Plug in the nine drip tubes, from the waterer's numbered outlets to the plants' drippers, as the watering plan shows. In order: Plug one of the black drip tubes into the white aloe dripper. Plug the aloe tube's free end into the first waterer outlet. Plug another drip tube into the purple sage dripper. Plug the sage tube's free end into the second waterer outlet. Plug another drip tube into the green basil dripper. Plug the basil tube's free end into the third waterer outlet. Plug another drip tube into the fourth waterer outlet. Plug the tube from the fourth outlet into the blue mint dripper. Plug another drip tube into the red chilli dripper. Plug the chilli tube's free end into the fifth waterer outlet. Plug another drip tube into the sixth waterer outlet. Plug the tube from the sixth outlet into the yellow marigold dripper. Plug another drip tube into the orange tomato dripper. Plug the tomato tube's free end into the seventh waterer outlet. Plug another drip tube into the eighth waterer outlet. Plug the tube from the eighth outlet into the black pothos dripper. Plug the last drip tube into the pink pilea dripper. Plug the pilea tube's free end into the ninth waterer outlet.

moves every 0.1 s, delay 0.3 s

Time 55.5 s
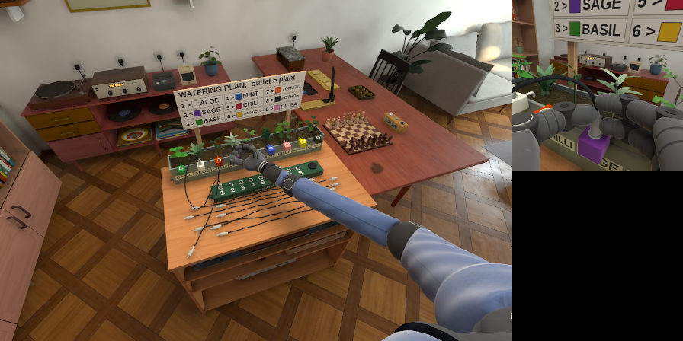C546 R477688464432512572572498569000t500487658i515507660m485513660e609653325

R504499495t500492500i500512500m500507500
R508498489500499499500t500490501i500514500m500508501
R515496481500499496500t500491501
R522493474501499491500t500495500
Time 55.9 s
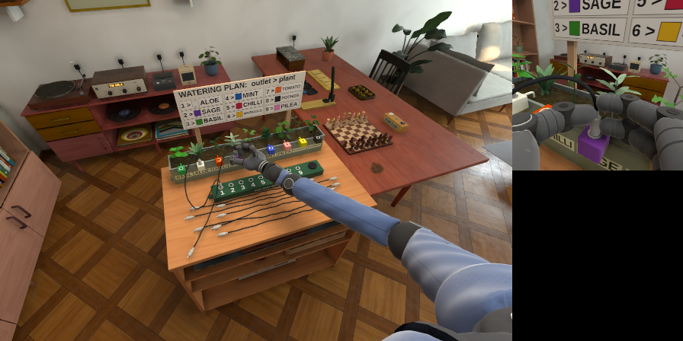C546 R477688464432512572573498569003t500486658i515509660m485514659e610653324

R528491467501498486500t500499500e545477492
R530491462500496483500m500501500e549469494
R526491459499495481500e546467495
R519491456499494480500e539469496
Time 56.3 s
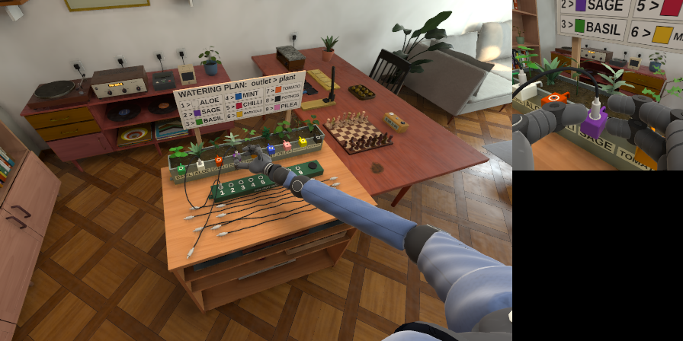C546 R485687455433518571571491570022t500476659i515521660m485521660e619651320

R505491454499493480500e528473501
R493492453499493481500e517478506
R482493454499492481500e505483513
R475494455499492481500e496487518
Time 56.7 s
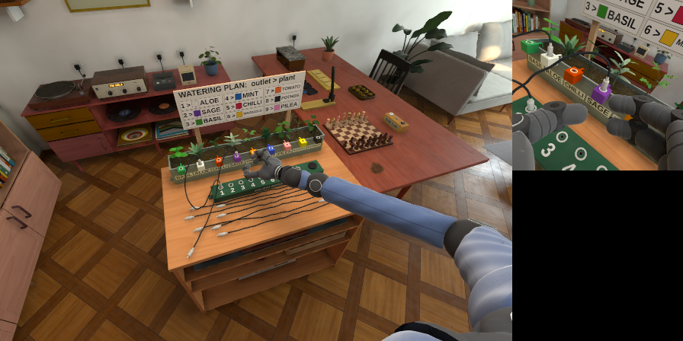C546 R495684437436537567562473574022t500477659i515521660m485521660e638638317

R471493457498491481500
R471494460498490481500
R477495469497490481500
R483496479499488481500
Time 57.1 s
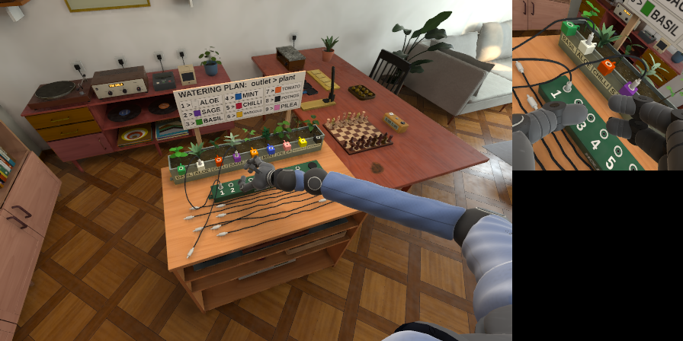C546 R487682418441554560545459580022t500477659i515521660m485521660e641631321

R491497490509479478500e487478529
R496498496519469475500e497474522
R500498499524463473500e502474517
R500499499526462473500
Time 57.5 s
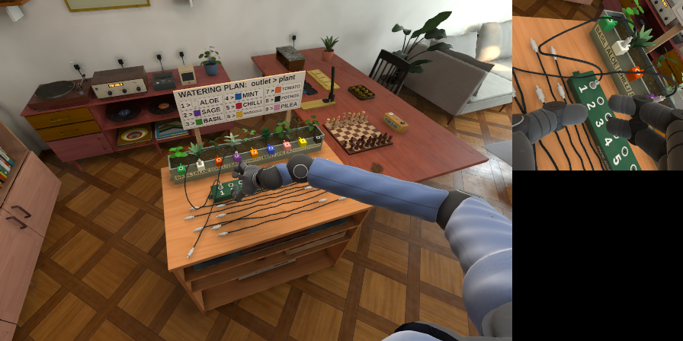C546 R479681406449569551518450585022t500477659i515521660m485521660e633627333

R499499499526463473500e502478514
R498499499526463474500
R498498499526463474500e503476513
R499499499526463474500
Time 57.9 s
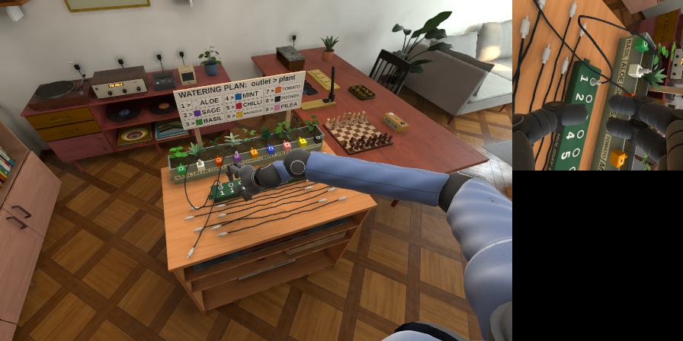C546 R479681406450570550455429554022t500477659i515521660m485521660e633618340

R500499499526463473500
R500499499526463473500e500477512
R499498499526462474500
R499498499526462474500
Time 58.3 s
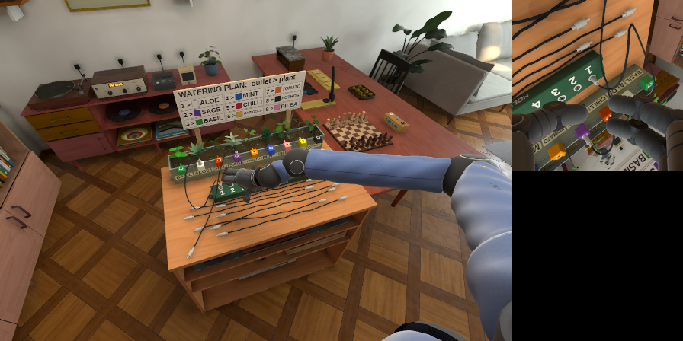C546 R479681406450570550416446491022t500477659i515521660m485521660e633608346

R500499499526463474500e498476511
R500499499526463474500
R499499499526463473500
R499499498526463473500e495477512
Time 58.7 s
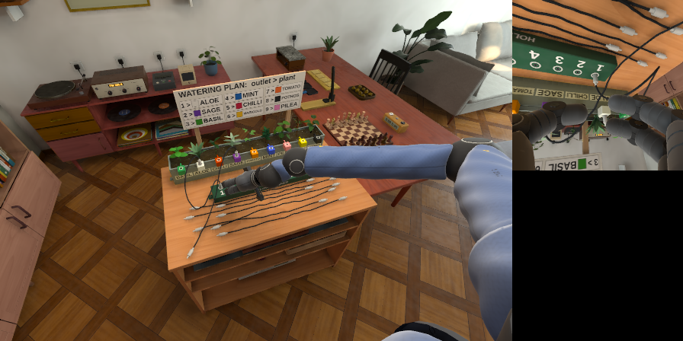C546 R479681406449570550426494433022t500477659i515521660m485521660e632599351

R499498499523467477500
R499498499514481487500
hold
R500499498500499499500
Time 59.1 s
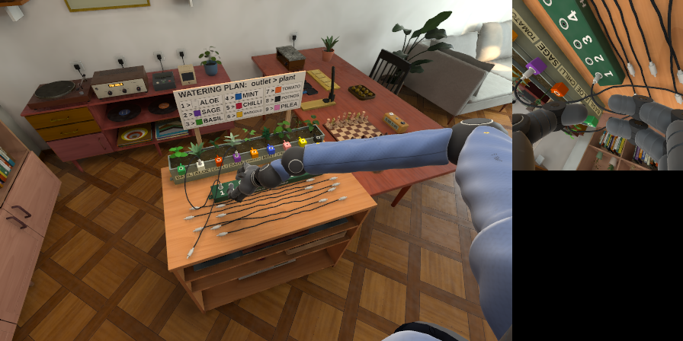C546 R479681406450570550477545414022t500477659i515521660m485521660e630589356

hold
R499499499500500500500
hold
hold
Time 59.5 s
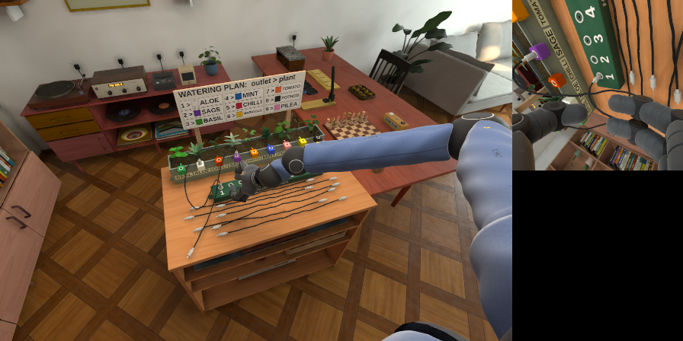C546 R479681406449570550490553416022t500477659i515521660m485521660e630586357

R493499493500495494500
R486501484500490487500
R476503473499488484500e458484527
R468506464498487484500e448484530
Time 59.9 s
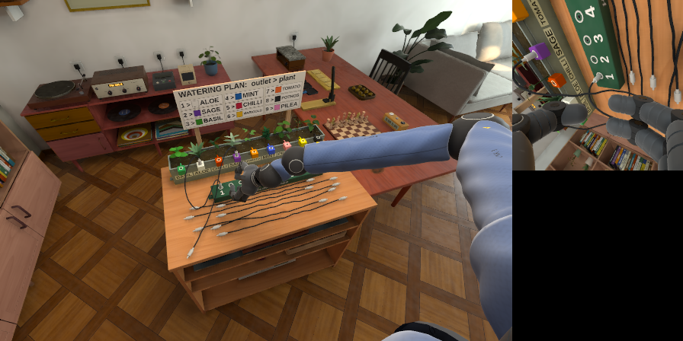C546 R479681406450571550491553415022t500477659i515521660m485521660e630586357

R465507459498487484500
R465507459498486484500
R466508458497486485500
R466508459497486486500e433490520
